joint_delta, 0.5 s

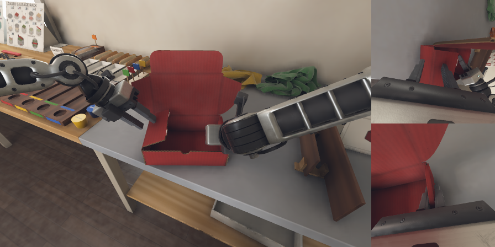R joints 107 27 -125 121 -138 68 -69, 479 -90 28, 70 2 -72, 2 -100 0, 9. L joints 98 55 -103 104 -67 49 -143, 477 130 78, 18 -59 -78, -10 -80 58, 43. Torso joints 300. Base. Head 2 41. Camera 124 3 381, 76 3 -65, 4 -100 0

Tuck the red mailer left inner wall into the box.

R495494499498486504509491 L601316392500308615793505 T498
